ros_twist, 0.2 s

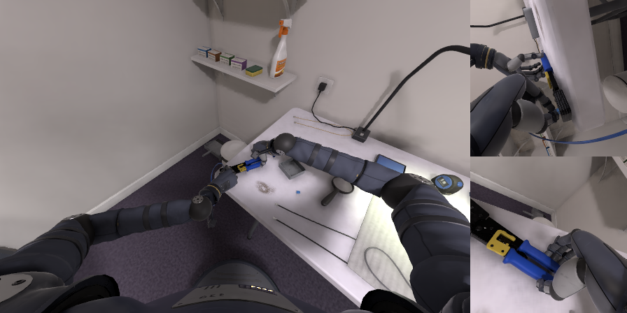R 586 -86 761, 0 0 -100, 89 46 0, 38, tips 14 21 124, 21 74 125, 4 74 125, -12 73 121, -28 68 109. L 505 63 775, 87 25 -42, -30 95 -4, 0, tips 18 -38 124, 16 -53 125, 7 -45 62, -10 -43 56, -22 -42 51. Base. Head 2 50. Camera 128 3 1322, 65 3 -76, 4 -100 0

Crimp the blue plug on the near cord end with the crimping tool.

right_twist: {linear: {x: -0.013, y: -0.008, z: 0.000}, angular: {x: 0.00, y: 0.00, z: 0.00}}
right_gripper: {position: 0.025}
right_thumb: {thumb_x: -0.019, thumb_y: -0.149, thumb_z: 0.058}
right_index: {index_x: 0.002, index_y: 0.101, index_z: 0.030}
right_middle: {middle_x: -0.002, middle_y: 0.056, middle_z: 0.016}
right_ring: {ring_x: -0.002, ring_y: 0.019, ring_z: 0.003}
right_little: {little_x: 0.000, little_y: 0.000, little_z: 0.000}
left_twist: {linear: {x: 0.000, y: 0.000, z: 0.000}, angular: {x: 0.00, y: 0.00, z: 0.00}}
left_gripper: {position: 0.000}
left_thumb: {thumb_x: 0.000, thumb_y: 0.000, thumb_z: 0.000}
left_index: {index_x: 0.000, index_y: 0.000, index_z: 0.000}
left_middle: {middle_x: 0.000, middle_y: 0.000, middle_z: 0.000}
left_ring: {ring_x: 0.000, ring_y: 0.000, ring_z: 0.000}
left_little: {little_x: 0.000, little_y: 0.000, little_z: 0.000}
cmd_vel: {linear: {x: 0.000, y: 0.000}, angular: {z: 0.00}}
head: {pan: 0.00, tilt: 0.00}
